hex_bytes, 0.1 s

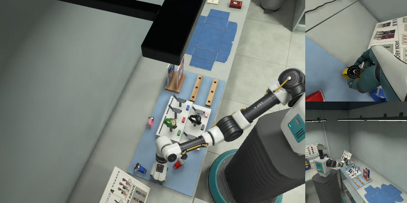R -38 1327 301, 0 100 0, -29 0 -96, 20, tips 15 22 124, 15 71 125, 6 43 72, -10 40 65, -21 40 58. Base. Camera 1397, -6 87 49, 100 7 0

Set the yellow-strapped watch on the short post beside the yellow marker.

8057CD7AA7F17E081CF3B8008167FE8047E97FE8018017EB8008007F2800800800800800800
